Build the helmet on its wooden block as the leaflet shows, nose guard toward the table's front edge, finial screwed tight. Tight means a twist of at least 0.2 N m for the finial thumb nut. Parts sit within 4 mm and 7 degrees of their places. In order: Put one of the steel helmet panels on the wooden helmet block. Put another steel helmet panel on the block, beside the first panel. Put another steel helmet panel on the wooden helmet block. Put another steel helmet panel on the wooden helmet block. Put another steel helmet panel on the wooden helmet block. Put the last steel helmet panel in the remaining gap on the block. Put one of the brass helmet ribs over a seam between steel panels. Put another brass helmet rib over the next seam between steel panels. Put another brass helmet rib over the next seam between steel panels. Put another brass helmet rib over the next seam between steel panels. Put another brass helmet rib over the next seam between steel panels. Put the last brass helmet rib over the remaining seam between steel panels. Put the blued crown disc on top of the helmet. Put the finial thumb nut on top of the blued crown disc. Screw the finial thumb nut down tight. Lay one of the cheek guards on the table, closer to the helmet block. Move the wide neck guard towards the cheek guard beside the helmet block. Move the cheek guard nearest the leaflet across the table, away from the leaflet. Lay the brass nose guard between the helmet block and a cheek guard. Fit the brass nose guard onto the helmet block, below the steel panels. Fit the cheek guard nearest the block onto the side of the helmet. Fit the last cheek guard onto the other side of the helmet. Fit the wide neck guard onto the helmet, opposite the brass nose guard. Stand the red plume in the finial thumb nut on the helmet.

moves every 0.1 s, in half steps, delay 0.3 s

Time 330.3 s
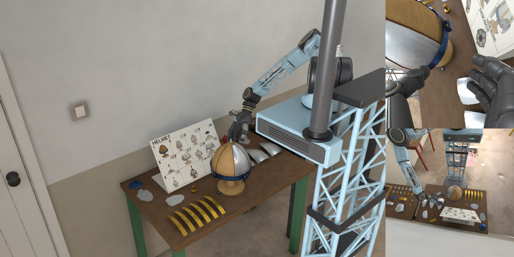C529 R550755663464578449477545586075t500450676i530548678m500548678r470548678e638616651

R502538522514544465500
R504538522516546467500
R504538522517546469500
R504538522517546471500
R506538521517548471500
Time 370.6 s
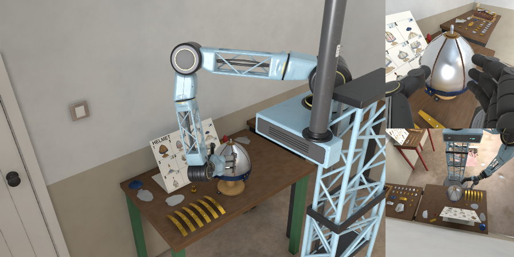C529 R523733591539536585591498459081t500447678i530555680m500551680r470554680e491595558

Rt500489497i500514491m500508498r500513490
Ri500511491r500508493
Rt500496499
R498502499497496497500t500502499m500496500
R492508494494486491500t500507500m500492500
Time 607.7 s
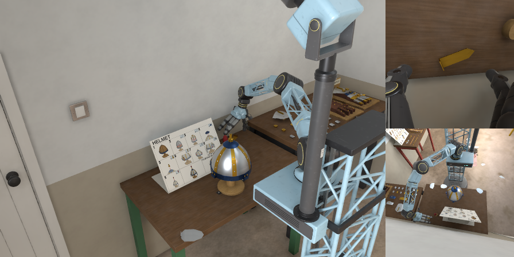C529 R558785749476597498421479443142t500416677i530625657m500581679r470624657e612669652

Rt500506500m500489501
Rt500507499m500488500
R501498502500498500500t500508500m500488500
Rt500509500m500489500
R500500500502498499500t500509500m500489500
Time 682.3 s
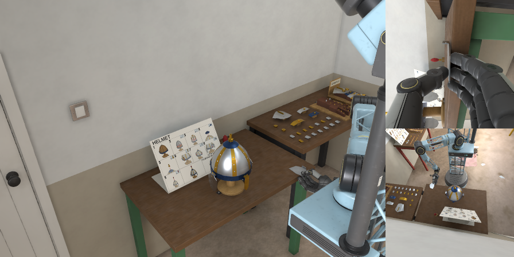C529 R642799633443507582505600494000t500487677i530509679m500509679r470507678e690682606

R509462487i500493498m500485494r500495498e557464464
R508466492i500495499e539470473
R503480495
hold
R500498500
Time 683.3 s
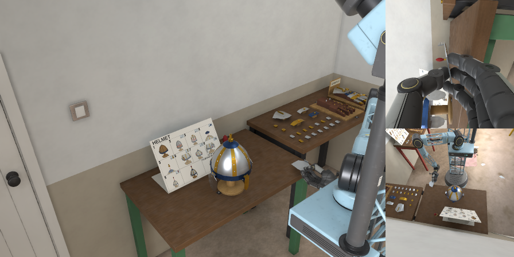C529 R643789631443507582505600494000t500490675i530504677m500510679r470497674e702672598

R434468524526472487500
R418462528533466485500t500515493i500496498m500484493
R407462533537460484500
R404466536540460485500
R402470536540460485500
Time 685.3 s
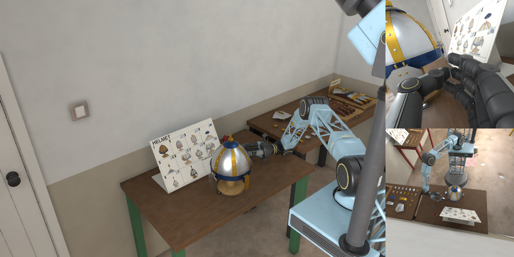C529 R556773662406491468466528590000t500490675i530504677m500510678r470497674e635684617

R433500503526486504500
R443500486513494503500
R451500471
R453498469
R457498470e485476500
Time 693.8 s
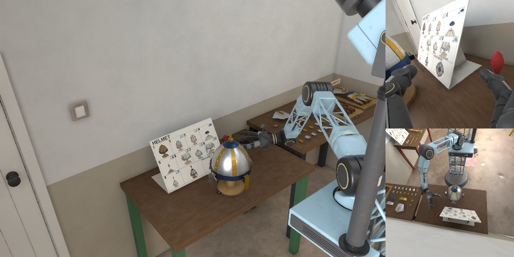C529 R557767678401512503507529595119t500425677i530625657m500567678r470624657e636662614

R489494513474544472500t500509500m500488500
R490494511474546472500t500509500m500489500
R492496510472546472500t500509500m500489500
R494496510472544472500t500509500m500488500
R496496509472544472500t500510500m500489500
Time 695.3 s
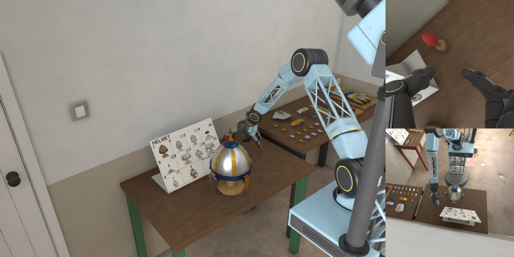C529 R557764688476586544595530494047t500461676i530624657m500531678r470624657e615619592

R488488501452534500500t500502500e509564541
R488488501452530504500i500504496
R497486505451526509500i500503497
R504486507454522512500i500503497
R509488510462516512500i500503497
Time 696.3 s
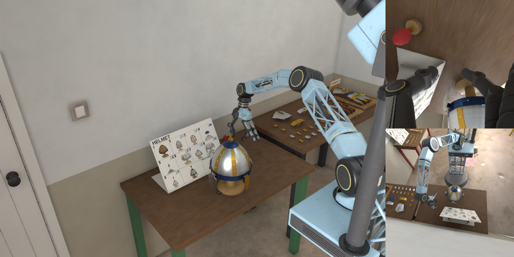C529 R554758686482596480577501436044t500465676i530618663m500532678r470625657e619646607

R501500502i500505496
Ri500506495
hold
Ri500505496
Ri500505496 B502500500
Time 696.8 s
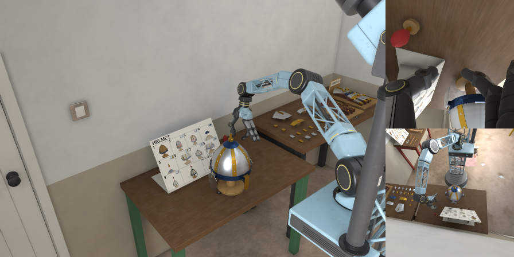C529 R555758687481596477576500435044t500465676i530616665m500532678r470625657e619648608

Ri500505496 B513500500
Ri500503497 B528500500
B543500501
B552500501
B554500501
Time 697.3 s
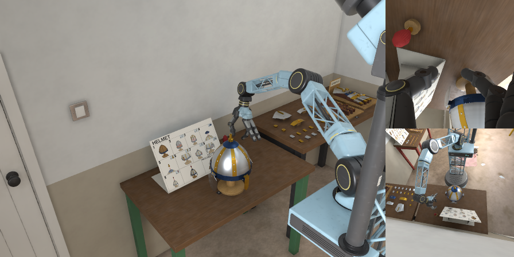C529 R554757688481596478576500435044t500465676i530622659m500532678r470625657e618648610

B548500500
B536500500
B520500500
hold
hold
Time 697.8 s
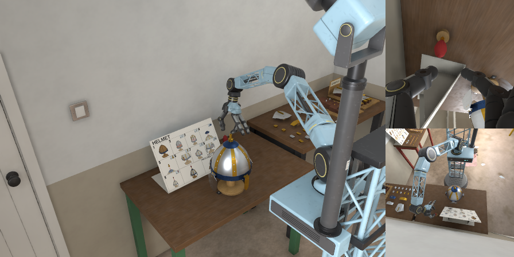C529 R540758708481596477576500436044t500465676i530624657m500532678r470625657e604648629

hold
hold
hold
hold
R500526500
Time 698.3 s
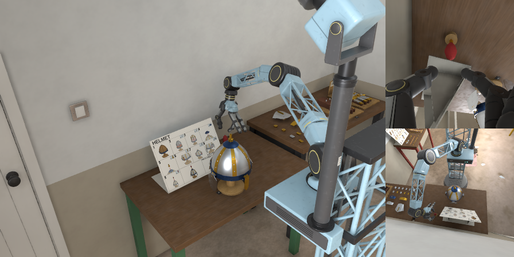C529 R537758712481596478577500436044t500465676i530624657m500532678r470625657e601648633

R502552501
R502564499
R502552501
R500530500
R500514500
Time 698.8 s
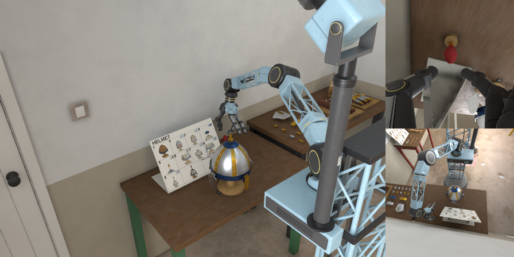C529 R537763712481596477577500436044t500465676i530624657m500532678r470625657e601651634

hold
hold
hold
R500518500
R501536498
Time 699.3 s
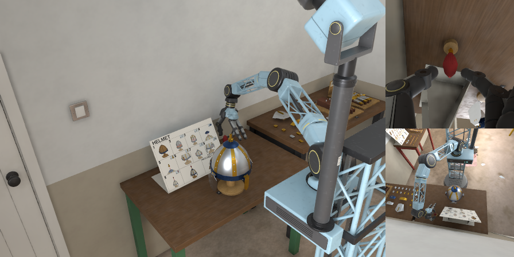C529 R537770712481596477577500436044t500465676i530624657m500532678r470625657e600655635

R501552498502500499500
R501550498e502526508
R501548498e504528507
R504544499
R502536499
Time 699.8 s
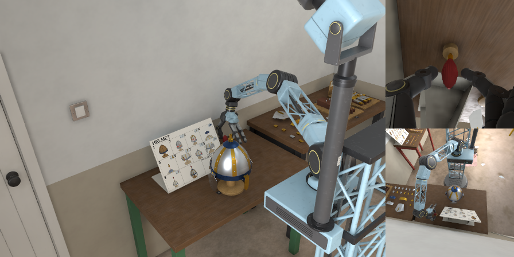C529 R538778712482596478577500436044t500465676i530624657m500532678r470625657e600658636

R499530498
R500516500
R500506500
hold
Rt500501500m500498500
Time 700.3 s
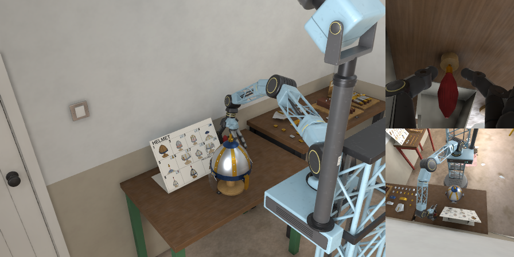C529 R538788712482596478577500436044t500465676i530624657m500532678r470625657e600665638

Rt500505500m500495500
Rm500495500
Rt500505500m500495500
Rt500505500m500495500
Rt500505500m500495500
Rt500504500m500495500
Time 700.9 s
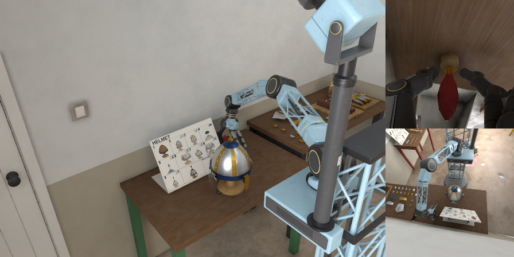C529 R538788712482596478577500436037t500468676i530624657m500529678r470625657e599665638

Rt500504500m500495500
Rt500504500m500495500
Rt500504500m500495500
Rt500504500m500495500
Rt500504500m500495500
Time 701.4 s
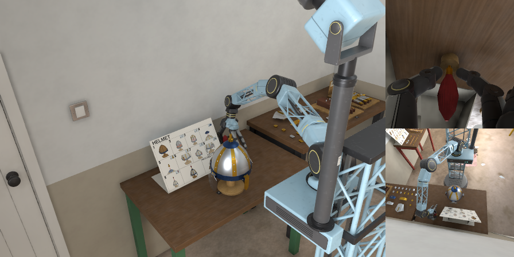C529 R538788712482596478577500436024t500474676i530624657m500522678r470625657e599665638

Rt500504500m500495500
Rt500504500m500495500
Rt500501500m500498499
Rt500504498i500498502m500492496r500498501
Rt500508496i500493506m500485493r500494505
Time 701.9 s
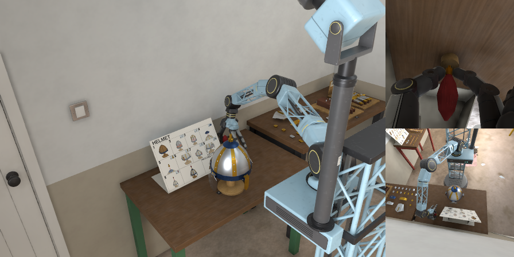C529 R538788712482596478577500436012t500480676i530624657m500515678r470625657e599665638

Rt500511495m500482492r500493506
Rt500510496i500492506m500483493r500492506
Ri500492506r500492506
Ri500492506r500492506
Ri500492505r500492505
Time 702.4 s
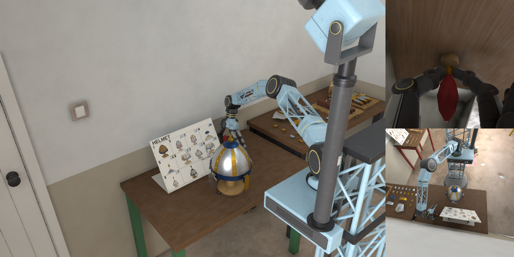C529 R538788712482596478577500436009t500481675i530619661m500513678r470620661e599665638

Ri500492505r500492505
R500498500i500492505r500492505
R500488500i500492505r500492505
R500478500i500492504r500492505
R500472500
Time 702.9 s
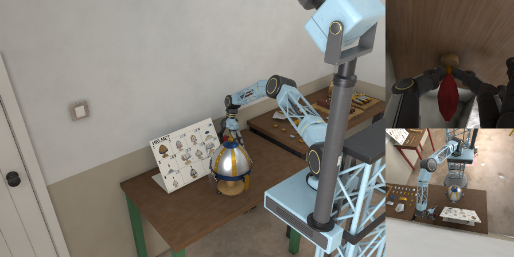C529 R538788712482596478577500436008t500481675i530608670m500513678r470608670e599665638

R500470500
R501460498i500496501r500499500
R501446489500498500500
R506432467498490501500e515440488
R511428446496480499500r500498500e526428481
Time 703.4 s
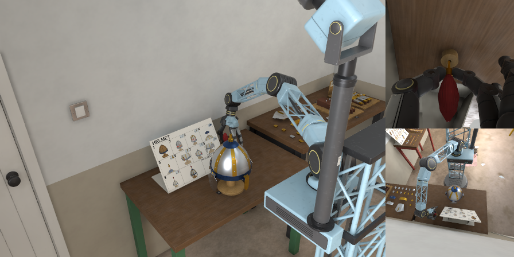C529 R538783712482596479576500436008t500481675i530598675m500513678r470598675e600662637

R513424430496474499500
R511420423496472501500r500497501
R508418419494472502500
R508418419494472500500
R506420420496470499500e517424461
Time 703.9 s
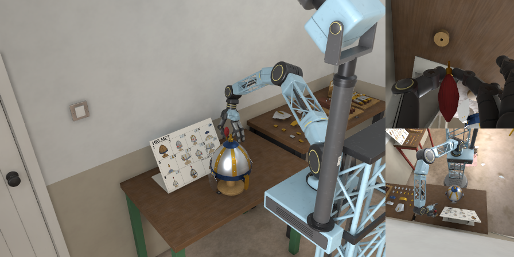C529 R540767702484596475583500445008t500481675i530594676m500513678r470596676e604645633

R501422417496470499500e516428459
R499422416496470499500e514430457
R499422416496470499500e509432454
R497422416498470499500e508432450
R494424415498470499500e505436447
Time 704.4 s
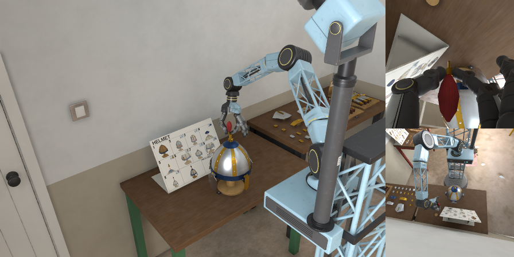C529 R541746681491595470594499467008t500481675i530594676m500513678r470594676e609623622

R494426413498470499500e504438445
R491428411498468499500e504440445
R491428409498468501500
R490432407498470501500
R490438406496470501500
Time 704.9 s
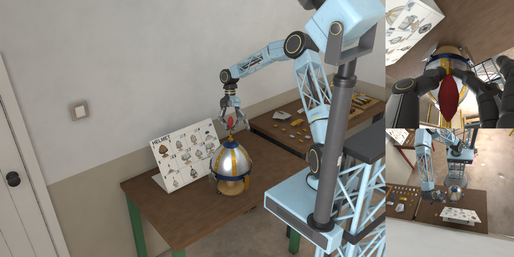C529 R540727660499595469600498492008t500481675i530594676m500513678r470594676e611605609

R489442404496472501500e504454443
R489450404496472501500e506458445
R491456409496474501500e505462447
R493468427496480501500e501472458
R495478450496488501500e501482473
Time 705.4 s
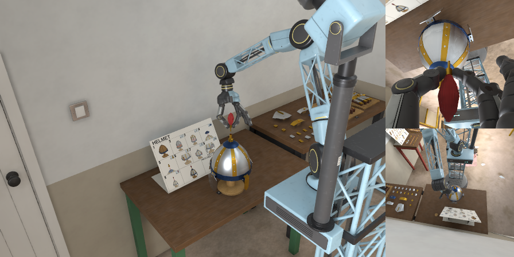C529 R538711636507595469598499519008t500481675i530594676m500513678r470594676e612590593

R497488474498494501500e501492487
hold
R499498498
R500500500498500499500
hold
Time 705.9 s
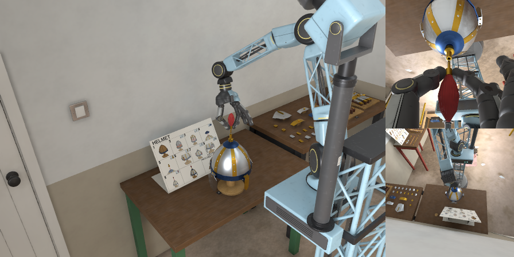C529 R536703620511595469594500533008t500481675i530594676m500513678r470594676e613583583

hold
R501506502
R501510504499500498500
R499510504
R499506502
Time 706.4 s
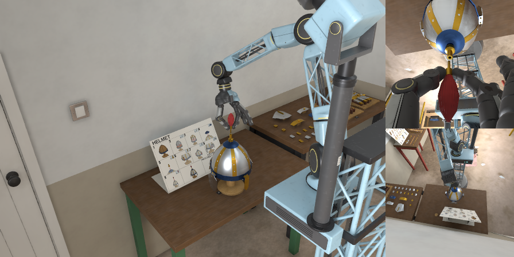C529 R536703620511594468594500534008t500481675i530594676m500513678r470594676e613584583

hold
hold
hold
R500502500502498499500
R500504500
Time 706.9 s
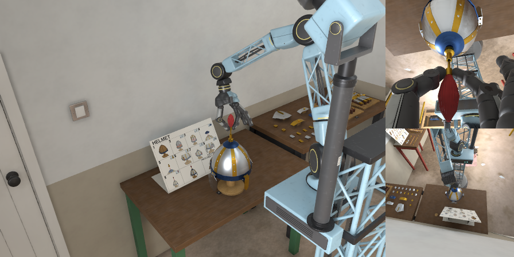C529 R536705620512594468594499534008t500481675i530594676m500513678r470594676e612585585

R500504500
R500506500499500498500
R500506500
R500506500
hold
hold
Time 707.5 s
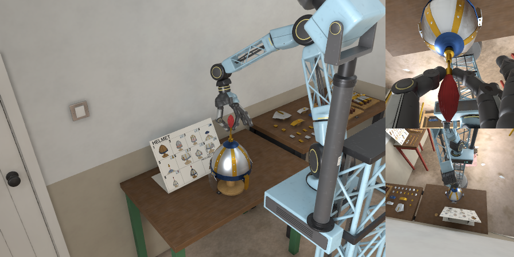C529 R536706620513594469594498534008t500481675i530594676m500513678r470594676e611585585

hold
hold
R500506500
R500510500
R500514500
R500514500
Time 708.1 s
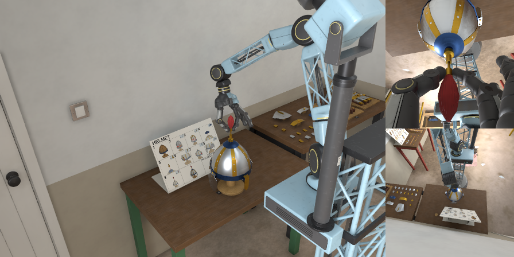C529 R536707620513594469594498534008t500481675i530594676m500513678r470594676e611585586

R500514500
R500512500
hold
R500502500
hold
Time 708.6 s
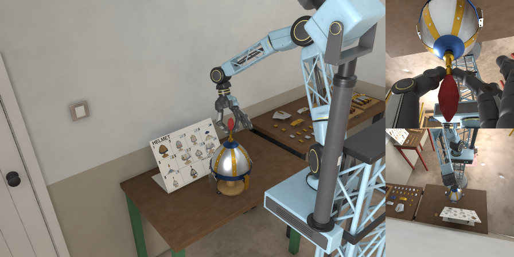C529 R536710620513594469594498534008t500481675i530594676m500513678r470594676e610586587

hold
Rt500505498m500492497
Rt500501500m500499500
Rt500499500m500501500
Rt500499500
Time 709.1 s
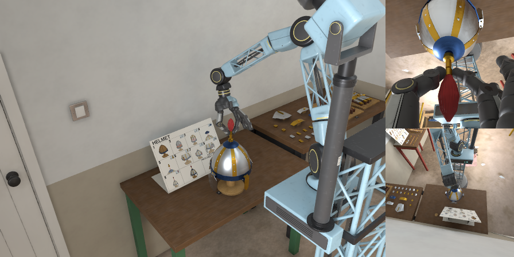C529 R536711620513594469594498534008t500481675i530594676m500513678r470594676e610587587

Rt500499500m500500499
Rt500498500i500502499m500501500r500502499
Rt500495500i500504498m500505500r500504498
Rt500489500i500514493m500512500r500515492
Rt500489500i500522488m500512500r500520488
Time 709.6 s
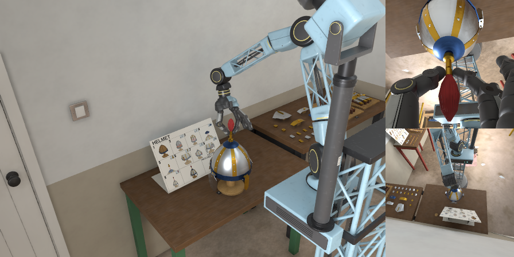C529 R536711620513594469594498534012t500480675i530594676m500515678r470594676e610587587

Rt500493500i500520488r500520488
Ri500514490r500516489
Rt500500501i500509492r500510492
R496500507i500507495r500505495
R490500525r500503497
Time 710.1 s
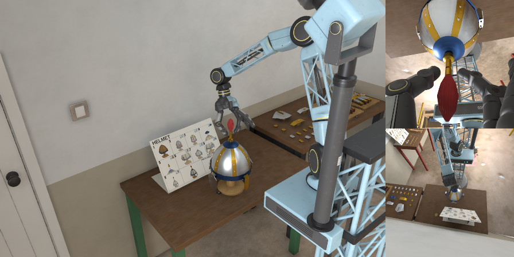C529 R536711620513594469594498534034t500469675i530614665m500527678r470613666e610587587

R485498539e495520528
R485498545i500501499e494524531
R484494550e491524529
R480486551e488522526
R478474559e486522526
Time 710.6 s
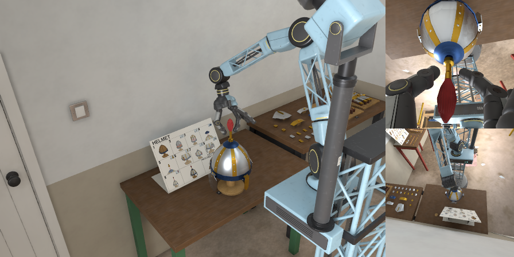C529 R534711625513594469594498535036t500469676i530624657m500528678r470624657e609589591

R476462566e484524525
R475454571e482526525
R475454569e480528526
R478460559e479526524
R483470546
